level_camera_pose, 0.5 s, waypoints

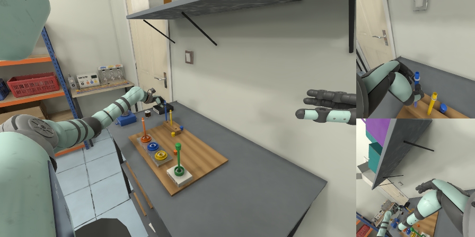R 186 97 211, -74 5 67, 67 6 74, 81, tips 13 -10 103, 18 89 104, 3 90 105. L -84 391 883, 72 70 -7, -9 -1 -100, 0, tips 14 -27 90, 16 -45 91, 6 -34 61. Base. Camera 548, -2 48 88, 100 3 0
R547524303426505567567506574081t500500500i500500500m500500500 L479598471572570493491499400000t500500500i500500500m500500500 B500500500

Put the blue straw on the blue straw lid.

R546524303 L467592424572570493490500401000t500498499i500502499
